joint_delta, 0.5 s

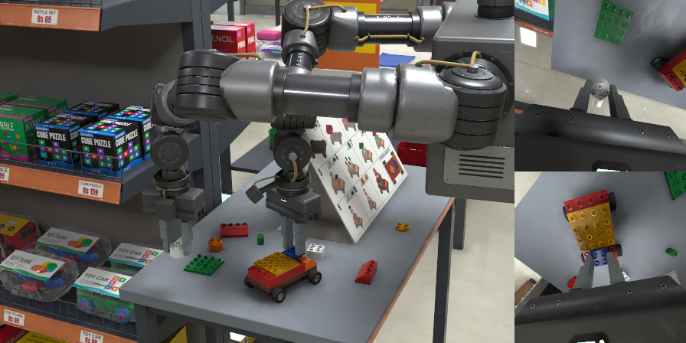R joints 96 -15 -115 95 -63 3 -41, 396 74 77, 0 0 -100, 87 -49 0, 25. L joints 97 15 -119 77 -65 12 -118, 600 181 100, 0 0 -100, -100 1 0, 30. Torso joints 738. Base. Camera -15 1354 788, 33 -87 -38, -94 -34 -4

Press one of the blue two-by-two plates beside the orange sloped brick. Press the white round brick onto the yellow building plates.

R489496491486505495491476 L500500500499500501499470 B500500500
